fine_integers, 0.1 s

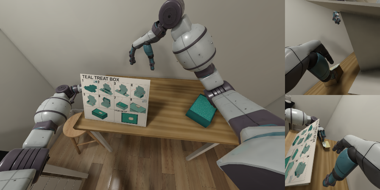R 660 -231 321, -1 0 -100, 82 57 -1, 110, tips 21 -7 153, 30 123 155, 6 123 154. L 864 28 66, 5 -78 -62, -3 62 -79, 16, tips 21 -32 154, 23 -83 154, 9 -54 93. Base. Head -24 46. Camera 206 -33 584, 63 -28 -72, -40 -91 0
66012,-23055,32095,-14515,-27772,44,10958,2105,-688,15305,2983,12303,15451,553,12317,15433,86359,2838,6624,-745,27959,-13577,1625,2089,-3214,15354,2276,-8315,15448,851,-5444,9295,0,0,0,-4169,8028

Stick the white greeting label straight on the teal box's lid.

65989,-23056,32061,-14512,-27769,35,10927,2112,-655,15303,2974,12257,15452,563,12252,15425,86299,1449,6228,-626,27991,-13661,1619,2087,-3230,15273,2233,-8350,15449,846,-5432,9322,-11,-2,1,-4167,8026
